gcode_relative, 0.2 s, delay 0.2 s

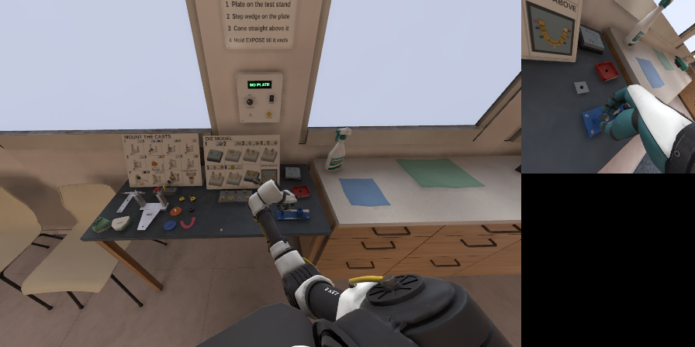R 488 -356 67, -1 0 -100, 29 -96 0, 16, tips 14 32 124, 24 63 126, 7 63 126, -10 41 61, -22 41 55. Base. Head -26 41. Camera 67 -40 729, 68 -32 -65, -43 -90 0

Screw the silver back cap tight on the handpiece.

G91 G1 X-1.0 Y-0.8 Z0.2 A-0.2 B0.3 C22.4 S17.0
M100 (ring) 0.0 0.4 1.1
M100 (little) 0.8 0.0 1.5
